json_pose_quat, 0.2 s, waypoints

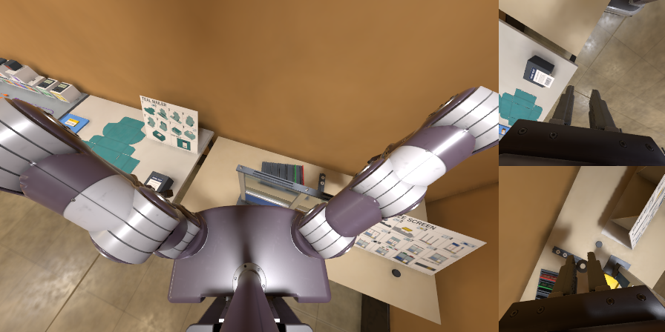R 309 -543 1113, 10 -28 -95, -96 -29 -1, 21. L 172 382 1130, 3 22 -97, -100 -1 -4, 28. Base. Head 0 62. Camera 6 -1 1774, 47 0 -88, 0 -100 0
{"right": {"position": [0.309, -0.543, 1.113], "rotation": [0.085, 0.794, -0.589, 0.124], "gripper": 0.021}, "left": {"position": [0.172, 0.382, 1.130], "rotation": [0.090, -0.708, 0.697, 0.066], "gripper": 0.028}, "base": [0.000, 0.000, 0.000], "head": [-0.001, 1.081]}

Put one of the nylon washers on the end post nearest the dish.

{"right": {"position": [0.294, -0.541, 1.153], "rotation": [0.111, 0.744, -0.649, 0.117], "gripper": 0.011}, "left": {"rotation": [0.090, -0.708, 0.697, 0.065]}, "head": [0.001, 1.079]}
